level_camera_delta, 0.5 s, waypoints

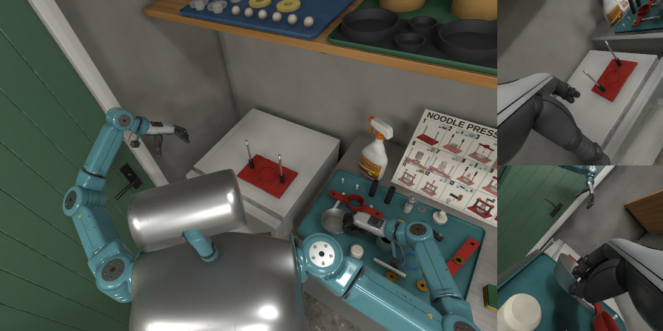R 203 913 455, -40 87 30, -69 -50 53, 0, tips 15 41 124, 24 54 125, 4 54 126. L -396 715 732, 0 100 0, -84 0 -54, 96, tips 15 12 123, 21 -106 124, 4 -106 125. Base. Camera 986, -12 76 64, 99 15 0

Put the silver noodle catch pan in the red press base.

R499380500500500500500t505536480i495482491m500482489 L500500500 B500500500
